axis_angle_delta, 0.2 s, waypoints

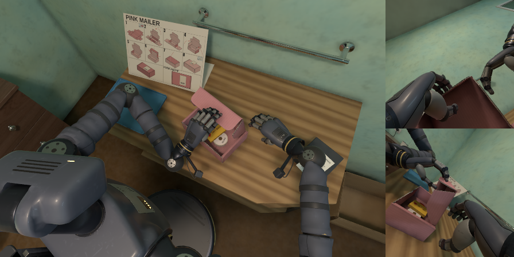R 566 -149 141, 16 48 -86, 17 85 50, 60, tips 15 9 125, 20 84 126, 4 84 126, -13 85 122, -27 87 109. L 499 -9 192, 95 -13 -27, -27 3 -96, 39, tips 15 -23 124, 21 -78 124, 4 -77 125, -13 -77 121, -28 -74 109. Base. Camera 202 -248 945, 26 35 -90, 62 -78 -12

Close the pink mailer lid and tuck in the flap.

right position: 1.7 2.6 -1.0; rotation: 0.91 -0.39 -0.11 3.0; gripper: 6.0; thumb: 0.0 0.0 0.0; index: 0.0 0.0 0.0; middle: 0.0 -0.1 0.0
left position: -1.4 0.2 -1.0; rotation: 0.20 0.98 0.00 3.7; thumb: 0.0 0.1 0.1; index: 0.0 0.0 0.0; middle: 0.0 0.0 0.0; ring: 0.1 0.4 0.0; little: 0.0 0.0 0.0
